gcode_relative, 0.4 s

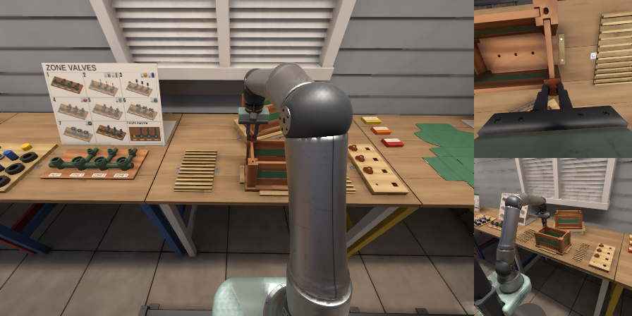R 595 95 996, 0 0 -100, 0 100 0, 19. Base. Camera 13 151 1447, 71 1 -71, 1 -100 0

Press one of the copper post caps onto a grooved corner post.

G91 G1 X0.1 Y0.1 Z-12.8 A0.0 B0.0 C0.0 S0.0
